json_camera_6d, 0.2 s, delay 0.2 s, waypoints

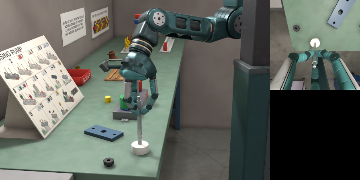R 11 53 1013, 3 96 29, 64 -25 73, 7, tips 0 -12 152, 9 5 152, -10 6 152. Base. Camera 477, -3 -96 -29
{"arm": {"position": [0.011, 0.053, 1.013], "rotation": [-0.769, -0.162, 0.618, 0.638, -0.246, 0.730], "gripper": 0.007, "thumb": [0.000, -0.012, 0.152], "index": [0.009, 0.005, 0.152], "middle": [-0.010, 0.006, 0.152]}, "base": [0.000, 0.000, 0.000]}

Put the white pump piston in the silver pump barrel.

{"arm": {"position": [0.010, 0.032, 1.009], "rotation": [-0.770, -0.163, 0.618, 0.638, -0.245, 0.730], "gripper": 0.000, "thumb": [0.000, 0.003, 0.145], "index": [-0.009, -0.005, 0.140], "middle": [0.009, -0.005, 0.140]}, "base": [0.000, 0.000, 0.000]}
